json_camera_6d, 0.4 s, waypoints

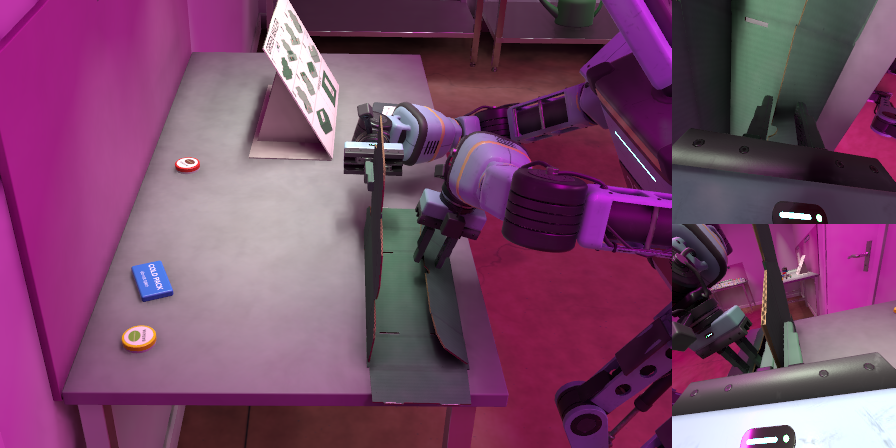R 70 -73 1474, -1 53 -85, -100 -3 -1, 3. L 167 60 1467, -33 79 51, 95 27 18, 30. Base. Camera 888, 2 -84 -54
{"right": {"position": [0.070, -0.073, 1.474], "rotation": [0.033, -0.847, -0.531, -0.999, -0.035, -0.007], "gripper": 0.003}, "left": {"position": [0.167, 0.060, 1.467], "rotation": [-0.002, -0.545, 0.839, 0.945, 0.273, 0.179], "gripper": 0.030}, "base": [0.000, 0.000, 0.000]}

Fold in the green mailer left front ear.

{"right": {"position": [0.067, -0.062, 1.479], "rotation": [0.006, -0.839, -0.543, -1.000, -0.008, 0.003], "gripper": 0.000}, "left": {"position": [0.177, 0.063, 1.451], "rotation": [-0.008, -0.541, 0.841, 0.943, 0.277, 0.187], "gripper": 0.030}, "base": [0.001, 0.000, 0.000]}
